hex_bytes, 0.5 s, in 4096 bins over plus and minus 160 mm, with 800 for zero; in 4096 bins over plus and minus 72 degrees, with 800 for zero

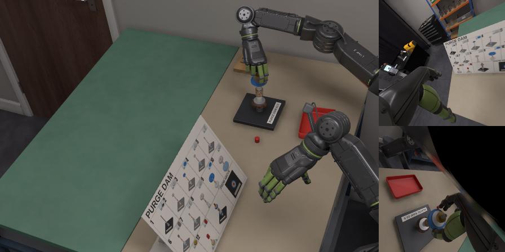R 123 1267 1511, 0 100 -1, 21 -1 -98, 55, tips 15 11 124, 23 81 125, 6 82 125, -10 40 66, -21 39 59. L 131 1095 861, 0 100 0, 98 0 21, 96, tips 15 12 123, 21 -106 124, 4 -106 125, -13 -107 122, -28 -104 102. Base. Camera 1459, -7 70 71, 99 10 0

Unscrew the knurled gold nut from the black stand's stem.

8018057648008008006D1800800800800800800800800800800800800800800800800800800800800800000800800800800800800800800800800800800800800800800800800
